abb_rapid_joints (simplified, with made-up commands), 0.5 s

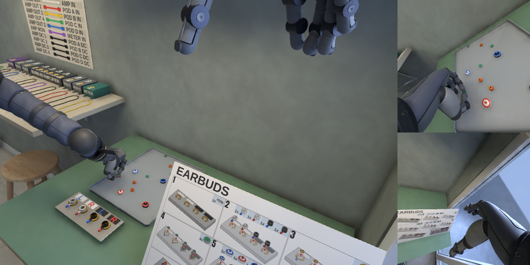R joints 120 34 -75 104 87 -103 69, 480 -100 582, 0 0 -100, 100 0 0, 96, tips 15 -12 123, 21 106 124, 4 106 125, -13 107 122, -28 104 102. L joints -8 68 -33 115 10 -71 104, 374 436 38, 0 0 -100, -64 -77 0, 1, tips 18 -34 106, 19 -57 108, 7 -44 68, -10 -41 61, -22 -40 55. Torso joints 780. Base. Camera 350 -301 618, 34 80 -49, 93 -37 6
T_ROB_R: MoveAbsJ [120.1,33.5,-74.7,103.9,87.1,-102.6,69.3], v10, fine, tool0;
T_ROB_R: g_MoveTo 96.0;
T_ROB_R: Set_thumb [15.0,-12.0,123.1];
T_ROB_R: Set_index [21.1,105.6,124.2];
T_ROB_R: Set_middle [4.0,106.3,125.3];
T_ROB_R: Set_ring [-12.5,106.7,121.6];
T_ROB_R: Set_little [-28.2,104.4,102.2];
T_ROB_L: MoveAbsJ [-8.0,68.4,-32.6,115.2,10.0,-70.9,104.5], v10, fine, tool0;
T_ROB_L: g_MoveTo 0.9;
T_ROB_L: Set_thumb [17.5,-34.4,105.9];
T_ROB_L: Set_index [18.5,-56.9,107.5];
T_ROB_L: Set_middle [6.6,-43.6,68.2];
T_ROB_L: Set_ring [-9.8,-40.9,60.9];
T_ROB_L: Set_little [-21.6,-40.3,55.0];
Set_torso [780.4];
Set_base [0.0,0.0,0.0];

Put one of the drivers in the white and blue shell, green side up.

T_ROB_L: MoveAbsJ [-15.7,64.7,-30.6,126.3,7.5,-91.6,122.2], v200, fine, tool0;
T_ROB_L: g_MoveTo 0.5;
T_ROB_L: Set_thumb [17.7,-35.7,105.4];
T_ROB_L: Set_index [18.6,-55.6,106.6];
T_ROB_L: Set_middle [6.5,-43.6,68.1];
T_ROB_L: Set_ring [-10.0,-41.0,61.2];
T_ROB_L: Set_little [-21.2,-40.3,54.9];
